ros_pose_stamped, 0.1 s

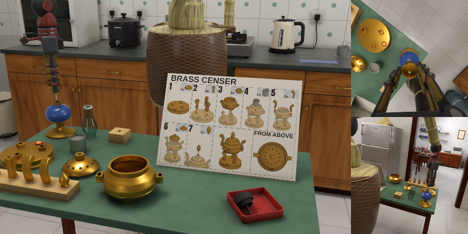R 427 -471 196, -1 0 -100, -89 -45 0, 46. Camera 1680 58 551, -93 -6 -35, -7 100 0
pose: {position: {x: 0.4268, y: -0.4705, z: 0.1958}, orientation: {x: 0.852, y: -0.524, z: -0.003, w: 0.001}}
gripper: {position: 0.0459}

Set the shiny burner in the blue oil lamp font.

pose: {position: {x: 0.4269, y: -0.4697, z: 0.1805}, orientation: {x: 0.852, y: -0.524, z: -0.003, w: 0.000}}
gripper: {position: 0.0379}
